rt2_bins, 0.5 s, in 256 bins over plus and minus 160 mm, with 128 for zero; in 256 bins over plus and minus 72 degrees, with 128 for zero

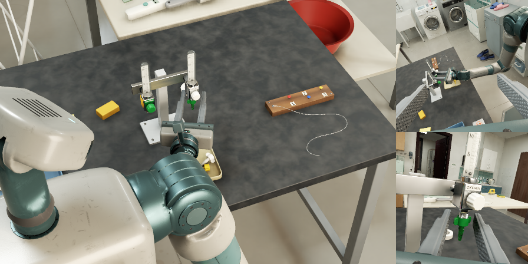R 600 -504 138, 85 -53 0, -53 -85 0, 42. L 468 62 584, -21 -83 -51, -95 31 -11, 128. Camera -565 27 1329, 63 -29 -72, -43 -90 -1

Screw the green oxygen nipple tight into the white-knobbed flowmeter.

0 130 131 128 128 128 148 255 128 128 128 128 128 128 0
